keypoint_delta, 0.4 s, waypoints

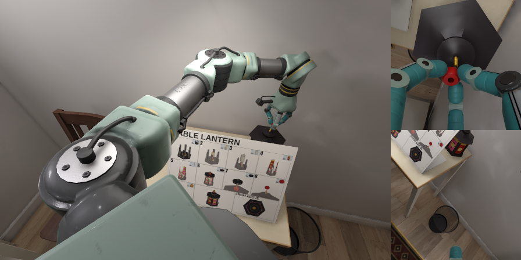R 440 297 -70, -21 52 83, 97 -2 26, 142, tips 0 -82 147, 71 41 147, -71 41 147. L 312 506 505, 0 100 0, -60 1 80, 15, tips 0 11 146, 17 -10 146, -13 -8 146. Base. Head 52 47. Camera 714, 0 73 68, 100 0 0

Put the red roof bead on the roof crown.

R499500500501500500501499500 L499500501508500489491501512t500491495i486508493m512504494 B500500500
